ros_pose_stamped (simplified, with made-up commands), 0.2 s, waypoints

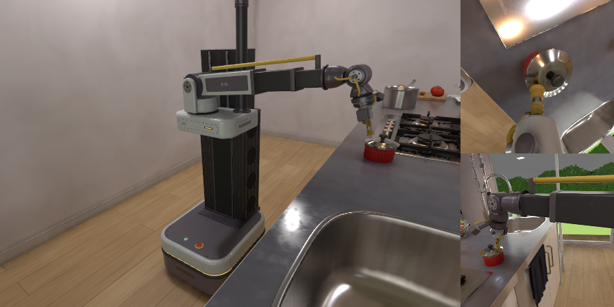R 120 763 976, 3 33 -94, 12 93 33, 40. Camera 1053 850 1245, -77 -53 -37, -56 83 -2
pose: {position: {x: 0.1199, y: 0.7632, z: 0.9757}, orientation: {x: 0.063, y: 0.983, z: 0.170, w: 0.003}}
gripper: {position: 0.0400}

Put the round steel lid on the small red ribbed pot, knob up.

pose: {position: {x: 0.1173, y: 0.7283, z: 1.0358}, orientation: {x: 0.061, y: 0.959, z: 0.277, w: 0.008}}
